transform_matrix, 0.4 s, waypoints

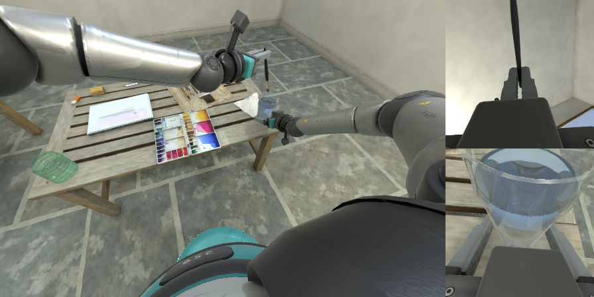R 533 -380 43, 83 0 -55, -1 -100 0, 70. L 481 -280 359, 49 -85 -17, 87 50 1, 5. Camera 78 -23 567, 54 -18 -82, -32 -95 0
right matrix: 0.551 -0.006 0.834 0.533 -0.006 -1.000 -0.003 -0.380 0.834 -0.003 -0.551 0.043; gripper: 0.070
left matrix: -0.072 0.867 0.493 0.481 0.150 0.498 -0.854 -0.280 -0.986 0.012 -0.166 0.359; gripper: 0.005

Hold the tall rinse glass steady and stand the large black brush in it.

right matrix: 0.550 -0.006 0.835 0.534 -0.006 -1.000 -0.004 -0.380 0.835 -0.003 -0.550 0.043; gripper: 0.056
left matrix: -0.076 0.863 0.500 0.481 0.141 0.506 -0.851 -0.291 -0.987 0.005 -0.160 0.357; gripper: 0.000
